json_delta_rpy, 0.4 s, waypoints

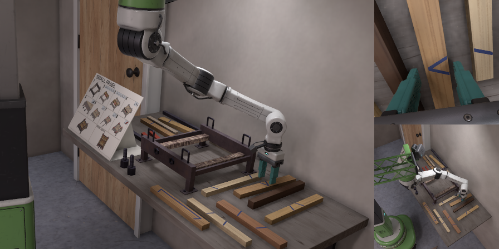R 866 -39 50, 0 0 -100, -19 98 0, 51. Base. Camera -124 -1351 842, 40 85 -35, 91 -40 8

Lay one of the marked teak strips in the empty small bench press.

{"arm": {"position": {"x": 0.1, "y": 0.4, "z": -33.0}, "rotation": {"roll": 0.0, "pitch": 0.0, "yaw": -0.1}}, "base": {"forward": 0.2, "left": -0.1, "turn_left": 0.0}}
